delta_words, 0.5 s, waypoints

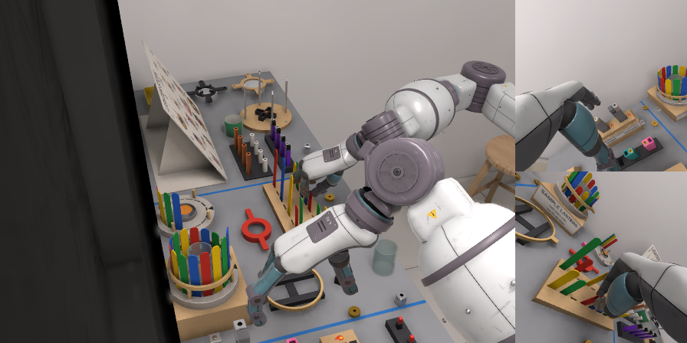R 128 893 1086, -18 93 31, -98 -15 -11, 0, tips 22 46 153, 25 67 155, 9 55 93. L 65 645 543, 0 100 0, 96 0 27, 119, tips 22 14 152, 30 -130 154, 6 -130 154. Base. Camera 975, 0 61 79, 100 1 0

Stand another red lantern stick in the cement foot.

R right 1 up 67 tipaway 0 open 1t501510497i502489497m500499496 L right 0 B500500500
